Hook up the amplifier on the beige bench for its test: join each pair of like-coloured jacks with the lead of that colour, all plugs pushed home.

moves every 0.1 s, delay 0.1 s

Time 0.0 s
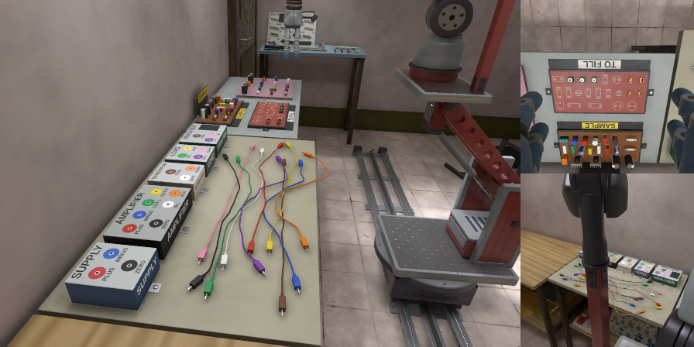C529 R532559596500600500490500400126t518426647i518574647m482574647r482426647e600434576

hold
R503500503t500504500i500496500m500496500r500504500
R506499508t500507500i500495500m500495500r500505500
R511497514t500505500
R515497518t500503500i500496500m500496500r500504500
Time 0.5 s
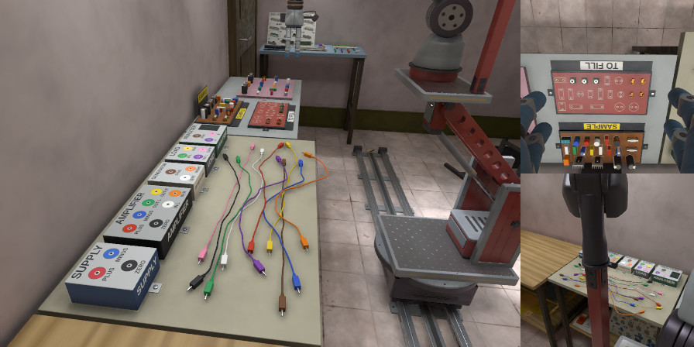C529 R534558599500600500490500400120t518432647i518569647m482569647r482431647e602433577

R520497523t500502500i500496500m500496500r500504500
R523496526t500502500i500496500m500496500r500504500
R523495526t500503500
R522497523t500509502i500485502m500485502r500515502
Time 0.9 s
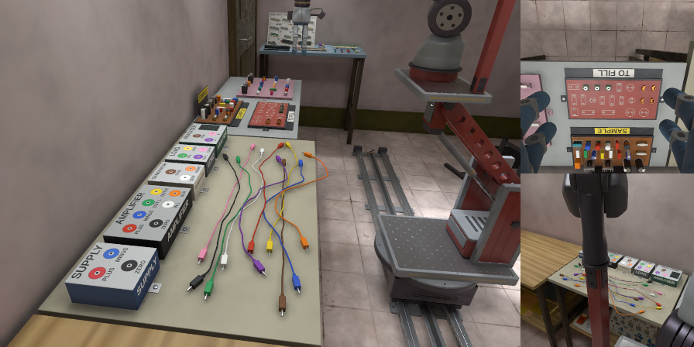C529 R543557609499600500490500400113t518435647i518564647m482564647r482436647e607431581

R518498519t500499500i500500499m500500499r500500499
R515498515t500502501i500495501m500495501r500505501
R510498509t500497499i500507499m500507499r500493499
Rt500499499
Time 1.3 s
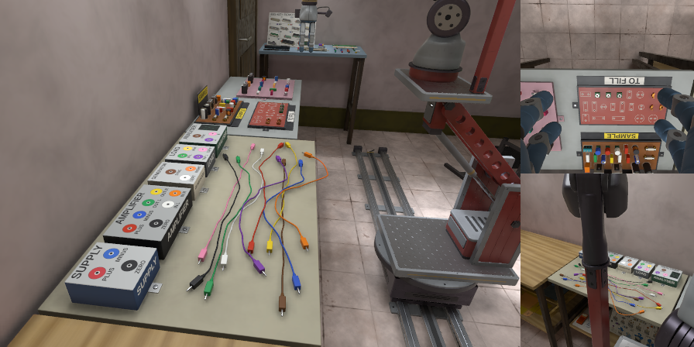C529 R549556616499600500490500400106t518438648i518559648m482559648r482440648e611429584

hold
Ri500502499m500502499r500498499
hold
B500502500
B500508500
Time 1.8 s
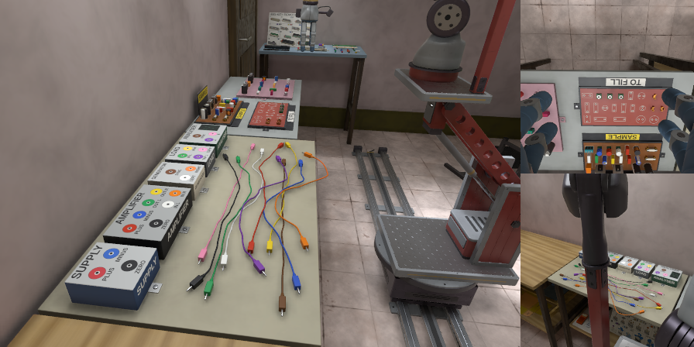C529 R549556616500600500490500400112t518436647i518564647m482564647r482436647e611429583

R500500500 B501516500
B501526499
B501534499
B501542499
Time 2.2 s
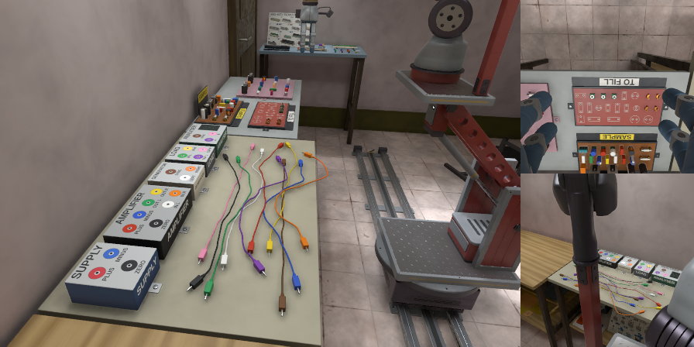C529 R548556607500600500490500400112t518436647i518564647m482564647r482436647e610429574

B502548499
B502555498
B502560498
B502565498
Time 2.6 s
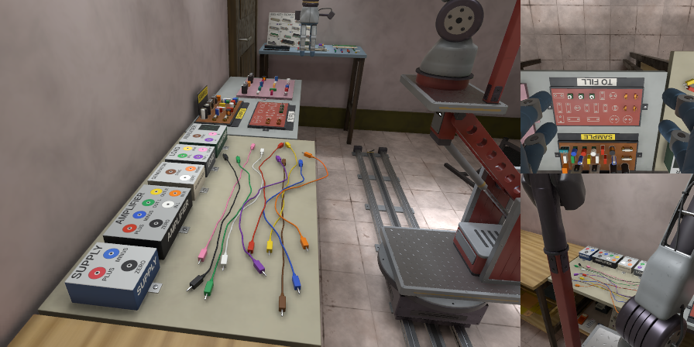C529 R546556586500600500490500401112t518436647i518564647m482564647r482436647e608429553

B502569499
B502572499
B502575498
B502576498
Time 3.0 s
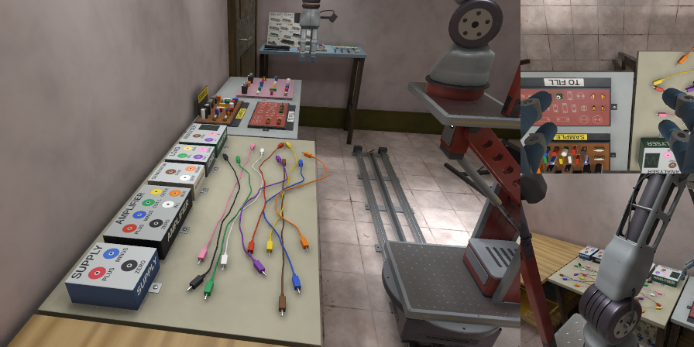C529 R542556558500600500489500401112t518436647i518564647m482564647r482436647e604429525

B502576498
B502574498
B501572498
B501570498
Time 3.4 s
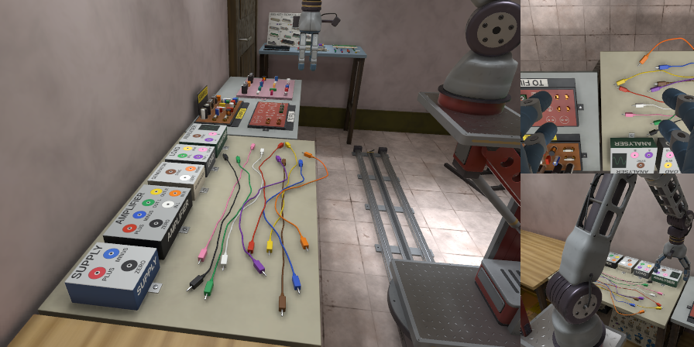C529 R538556528500600500489500401112t518436647i518564647m482564647r482436647e600429495

B502567499
B502562499
B501556499
B500549498
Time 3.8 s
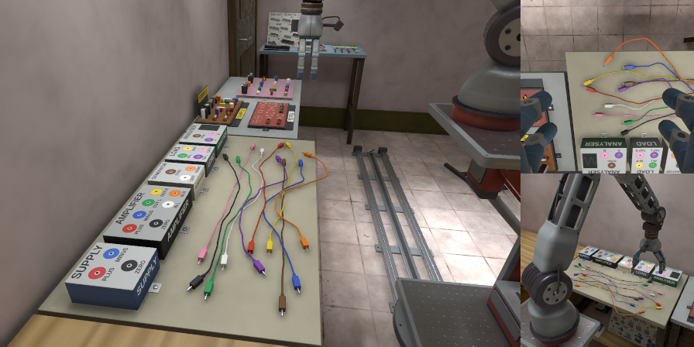C529 R535556503500600500488500401112t518436647i518564647m482564647r482436647e597429470

B500542499
B501535499
B501527499
B500519499
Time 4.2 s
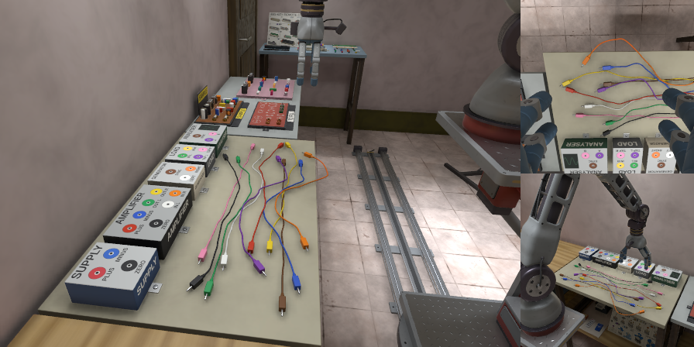C529 R533556489500600500488500401112t518436647i518564647m482564647r482436647e595429455

B500510500
hold
hold
hold
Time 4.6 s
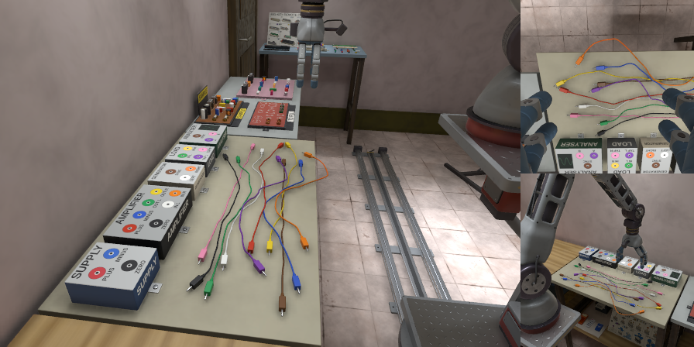C529 R533556486500600500488500401112t518436647i518564647m482564647r482436647e595429453

hold
hold
R499502500
R497508500e496506500
R496516501e492513500
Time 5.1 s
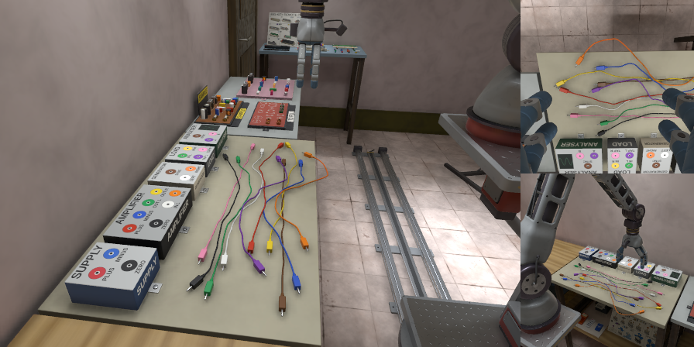C529 R533557486499600500488500401112t518436647i518564647m482564647r482436647e594430453

R496524501e490518500
R499527500e490519501
R500527500e491518500
R501525500e493518500
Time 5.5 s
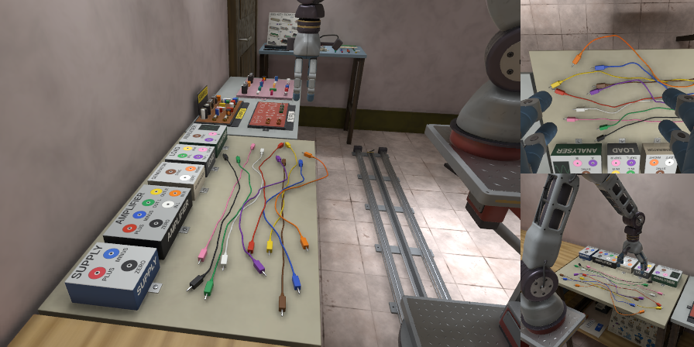C529 R531568486500600500488500401112t518436647i518564647m482564647r482436647e589438453

R502521500e496517499
R502521500e496517498
R502521500e497517498
R503518499e500516497
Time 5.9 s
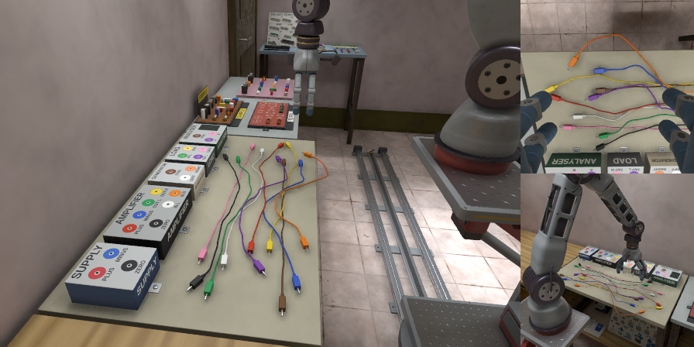C529 R532577486500600500488500401112t518436647i518564647m482564647r482436647e588445452

R504510499e502511496
hold
hold
hold
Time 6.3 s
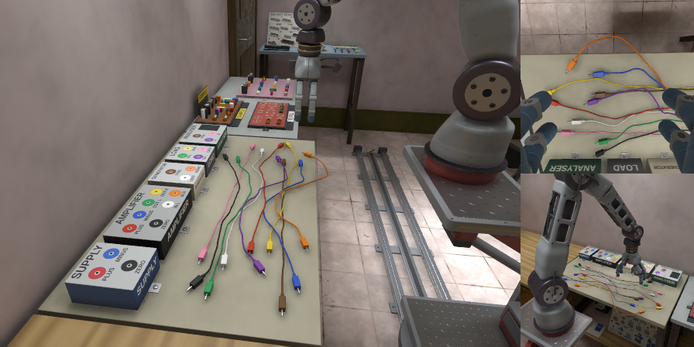C529 R533579486500600500488500401112t518436647i518564647m482564647r482436647e589448451

hold
Rt500501500
R499500499498502499500t500505500i500496500m500496500r500504500
R498500497496504498500t500508500i500493500m500493500r500507500
R496501493495507497500t500510500i500490500m500490500r500510500
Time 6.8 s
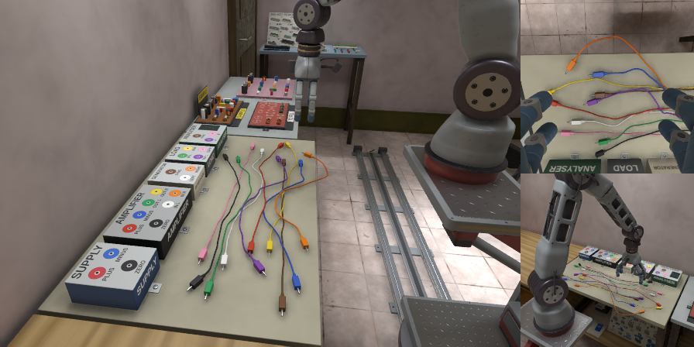C529 R533579486501600499486499401107t518439647i518562647m482562647r482438647e587448452

R494501487493509496500t500509500i500489500m500489500r500511500
R490502479491512496500t500506500i500488500m500488500r500512500
R487502474490513495500t500504500i500488500m500488500r500512500
R485503468489514494500t500504500i500488500m500488500r500512500
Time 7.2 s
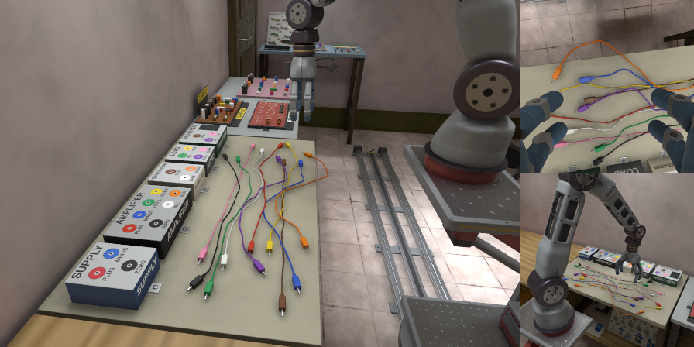C529 R530580479505599488472490405083t518449647i518549647m482549646r482451646e583450453

R484503465488514494500t500506500i500489500m500489500r500512500
R483504463488515494500t500508500i500489500m500489500r500512500
R481504462488515495500t500509500i500488500m500488500r500512500
R481505460488515495500t500508500i500488500m500488500r500512500
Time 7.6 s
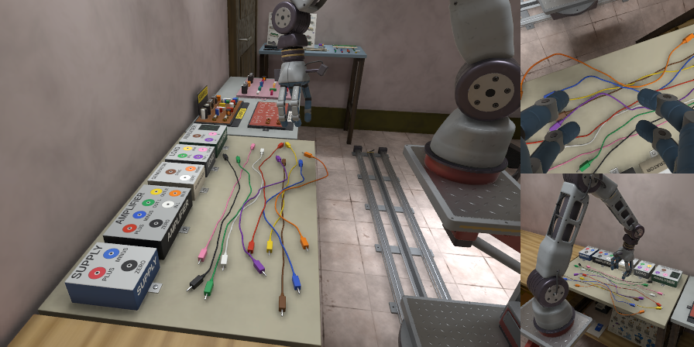C529 R524581464509595471452479415063t518457647i518535647m482535647r482465647e575453453

R481505459488514495500t500509500i500488500m500488500r500512500
R480506458488514494500t500510500i500488500m500488500r500512500
R481506458488514494500t500511500i500489500m500489500r500510500
R480507458488515494500t500511500i500495500m500495500r500505500
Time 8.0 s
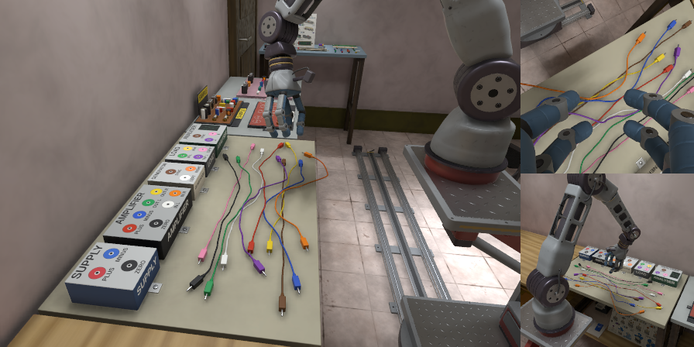C529 R516583447509588454434471431037t518468647i518521647m482521647r482479647e567458451

R480507458489515495500t500511500i500496500m500496500r500504500
R480507458489515495500t500511500
R481507457488514495500t500508497i500485495m500485495r500514495
R480509457488515495500t500501500i500499500m500499500r500501500
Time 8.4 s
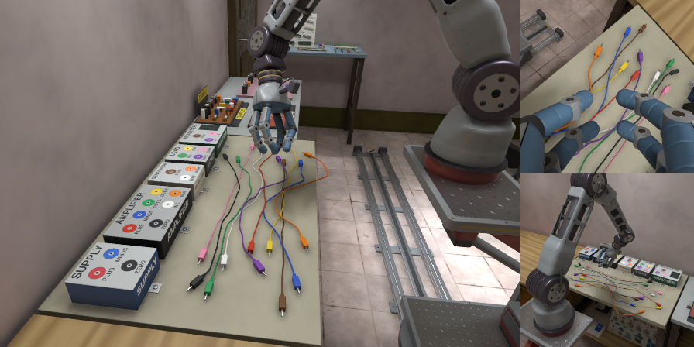C529 R507585429505580440419467451018t518482647i518516647m482516647r482484647e560462449

R480509458488515495500t500501500i500499500m500499500r500500501
R480509458488515494500i500506502m500506502r500494502
R480510458488515494500
R481511458488515495500
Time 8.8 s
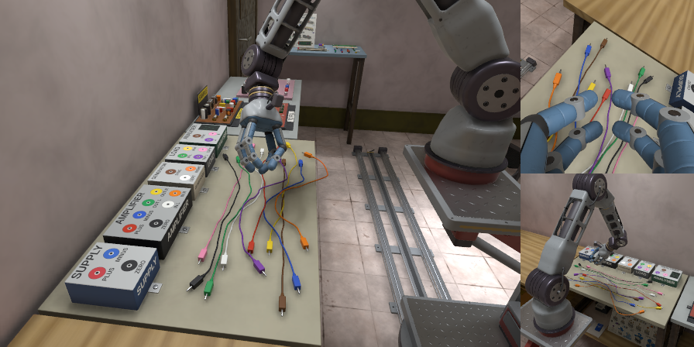C529 R499589411497568427409469474014t518484646i518514646m482514646r482486646e551468444

R481511459489515495500
R481512459489514495500
R481513460488514495500
R482515462488515495500
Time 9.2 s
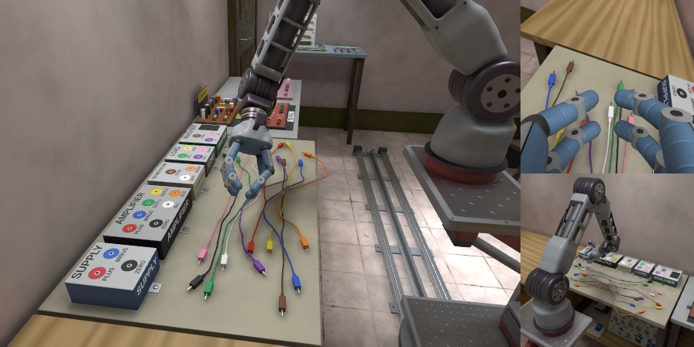C529 R491593394487557419404474497015t518484646i518515646m482515646r482485646e543476438

R483515463488515494500
R484517464489515494500
R484518465489515495500
R486520468489515495500
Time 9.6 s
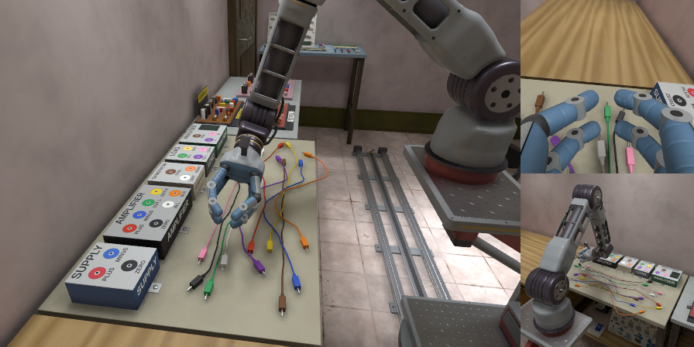C529 R483599378474545415404484521015t518484646i518515646m482515646r482485646e536485430

R487521472489514495500
R490522479490513496500
R492520485492511496500
R496518491494509497500
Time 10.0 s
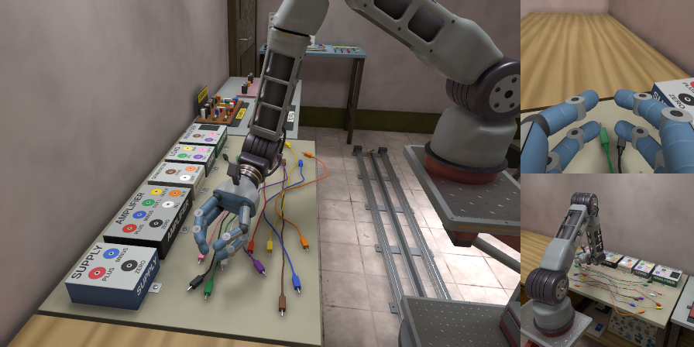C529 R478607368460534415409495541015t518484646i518515646m482515646r482485646e529496422

R498515495495507498500
R500509498
hold
R500500500500500500500
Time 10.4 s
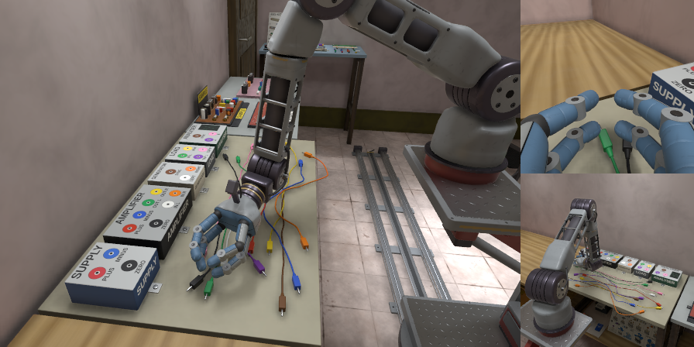C529 R477612366455531416412500548015t518484646i518515646m482515646r482485646e527501420

R500500500
R500501500
R501503502500502500500
R501507504500504500500
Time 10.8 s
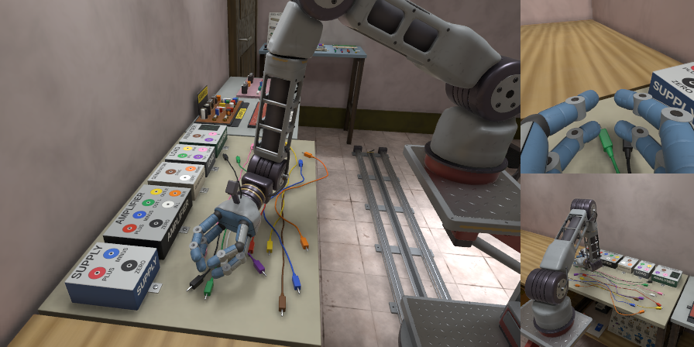C529 R477613366454531417413500548015t518484646i518515646m482515646r482485646e527501420

R502510504500505500500
R501513503500505500500
R501514502
R501514501
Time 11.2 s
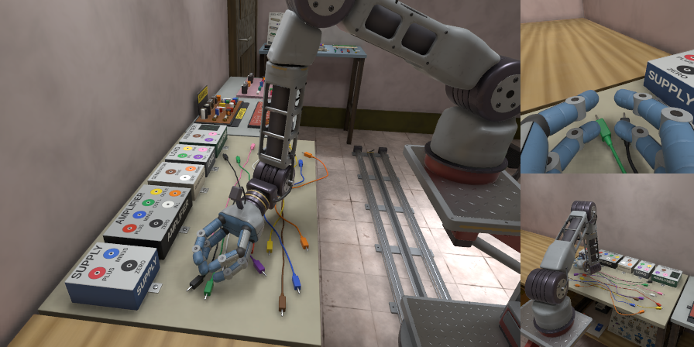C529 R478617367449531420416500554015t518484646i518515646m482515646r482485646e525505419

R500511501
R501510500
R503511499
R506511498m500504502
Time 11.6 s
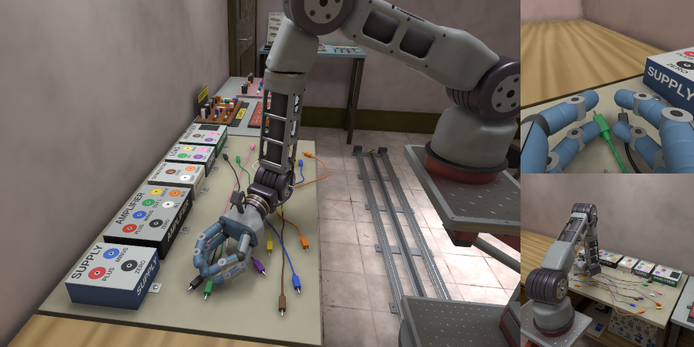C529 R477618367448529420416498554015t518484646i518515646m482513645r482485646e524507419

R507512497m500505502
R506513497m500504502
R505515498
R504517498m500502502
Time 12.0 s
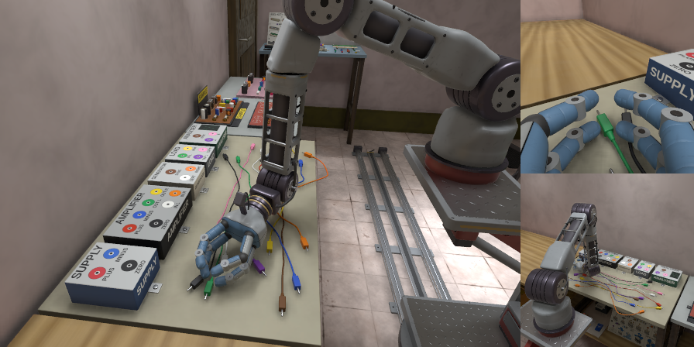C529 R479618367448529420416497554015t518484646i518515646m482517646r482485646e524507418

Rm500501502
hold
hold
R503510498t500503500i500497500m500499501r500503500
R503503498t500504500i500496500m500497501r500505500
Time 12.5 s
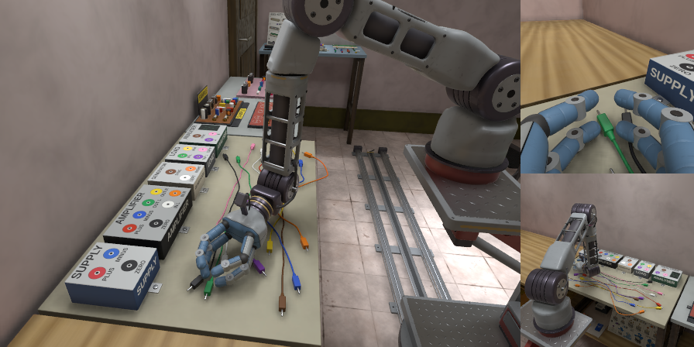C529 R479618367447528420416496554015t518484646i518515646m482516646r482485646e525507418

R501502499t500504500i500495500
R499502501t500504500i500495500m500495500r500505500
Rt500504500i500495500m500496500r500505500
Rt500504500i500495500m500495500r500505500
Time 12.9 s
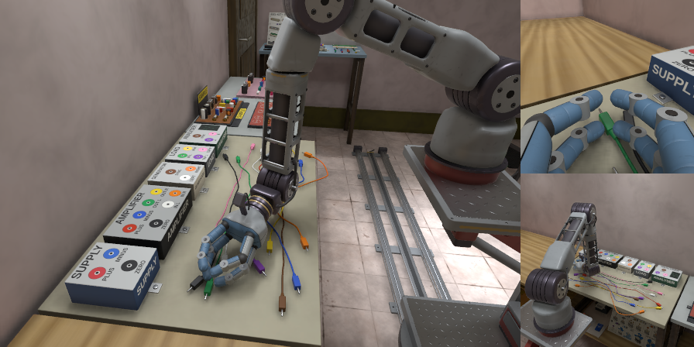C529 R479619367449531420416499554004t518490646i518510647m482512647r482490647e525506418

Rt500504500i500495500m500495500r500505500
Rt500504500m500495500r500501500
R499498499503501498500m500494499r500500499
R499496498507501495500t500503498i500494497m500493497r500507497
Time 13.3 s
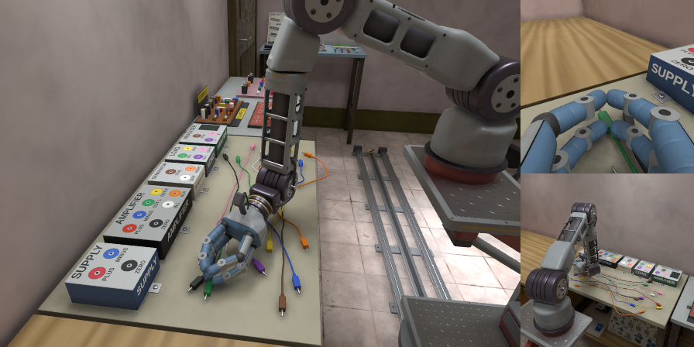C529 R479619367449531420416500554000t518493647i518507647m482510648r482492648e525505418

R499496498508500495500
R499498499507500495500t500504498i500493497m500493497r500509497
R499500499505500497500
R500499499
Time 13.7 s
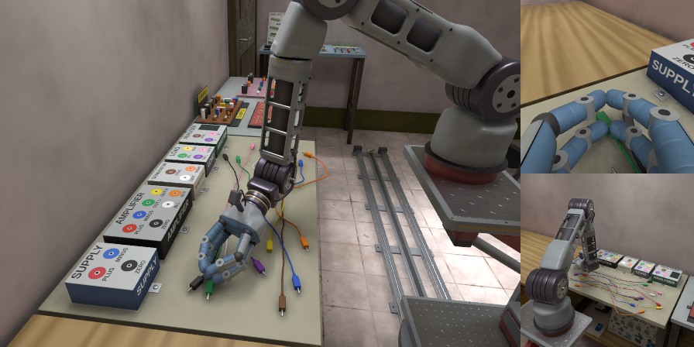C529 R478618366451542424416500554000t518493646i518506647m482510648r482493647e529498416

R499498500502500499500
R499494500503500498500
R500489501t500503499
R501484503
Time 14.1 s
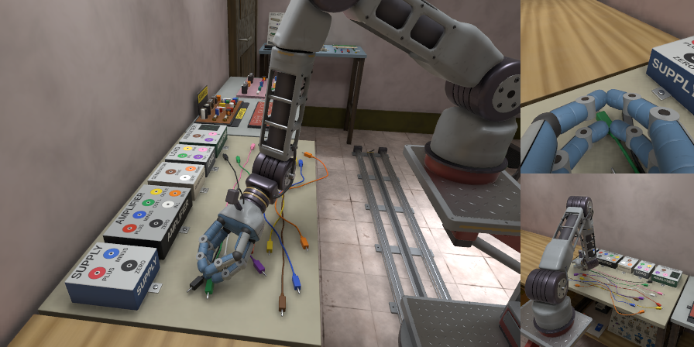C529 R478616366452546426416500554000t518493646i518506647m482510648r482493647e530495416

R501476508503498499500i500494498
R500469513507497498500i500495498
R497464520512495497500t500503498
R495463525515494496500
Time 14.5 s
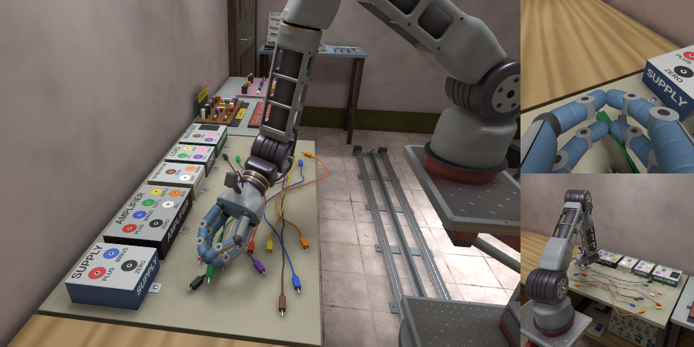C529 R478606370455552427415498552000t518493647i518506647m482510648r482493647e538482420

R492464529518493496500
R490469530519493496500
R488474530519492496500
R486478529518492496500
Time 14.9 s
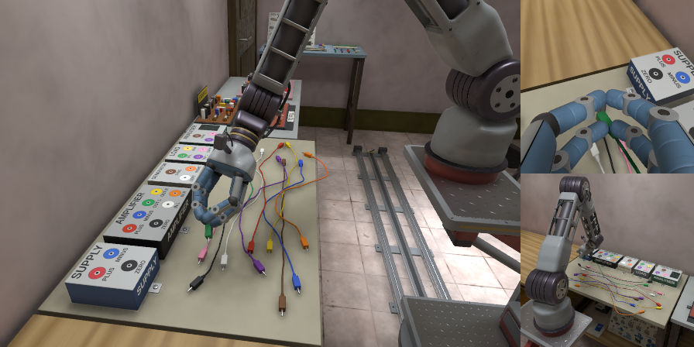C529 R475593382465571439410491542000t518493646i518505647m482510648r482493647e550469425

R485482528519493496500t500503499
R484485526519493495500
R483487525519493495500
R482490524519493495500i500496498
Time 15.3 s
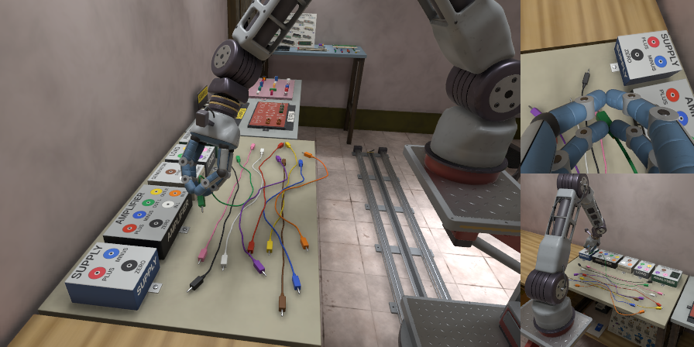C529 R469586394475586456405487529000t518493646i518505647m482510648r482493647e553466426

R482493522519493496500
R481495521519492496500
R480497520519492496500t500502499
R478499518520493496500
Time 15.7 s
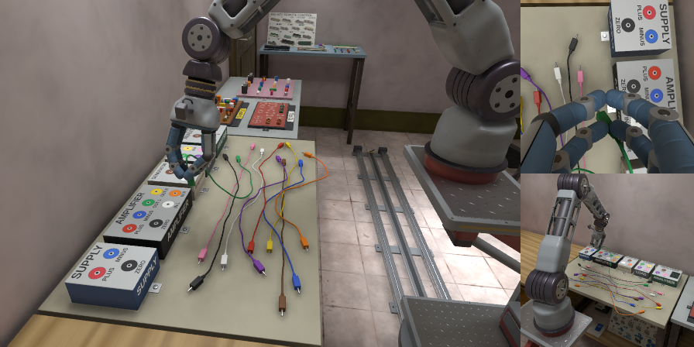C529 R462583404483596477402487516000t518493646i518506647m482510648r482493647e549470423

R477501516520493496500
R476502514519493496500
R476505513519493496500
R475507510519493496500
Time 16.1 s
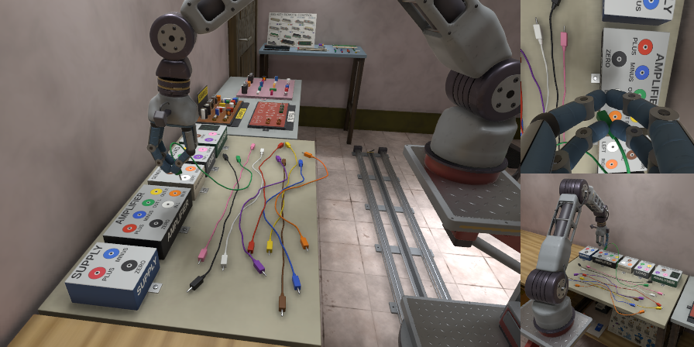C529 R452583411490599502401490503000t518493646i518505647m482510648r482494647e541479419

R474510507519493496500
R474512505518493497500
R476514502516493497500
R479514500514495497500
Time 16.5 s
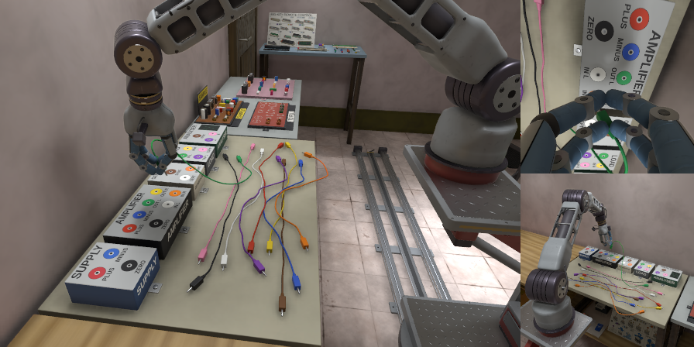C529 R442587414494596527400496491000t518492646i518505647m482510648r482494647e531494412

R482515498510496498500
R486514497506498499500
R492508499
R497503499
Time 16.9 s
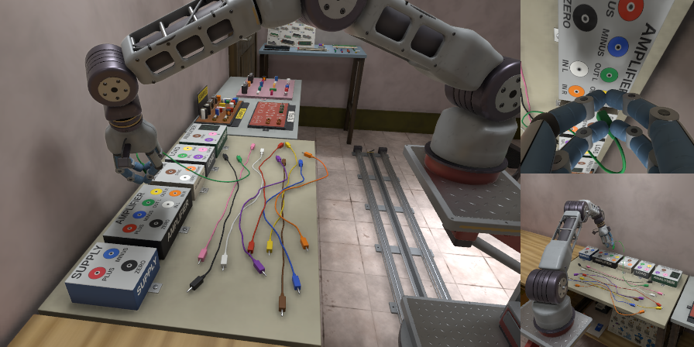C529 R435593414495592538401500487000t518492646i518505647m482510648r482494647e526507409

hold
hold
hold
R505498499498501501500
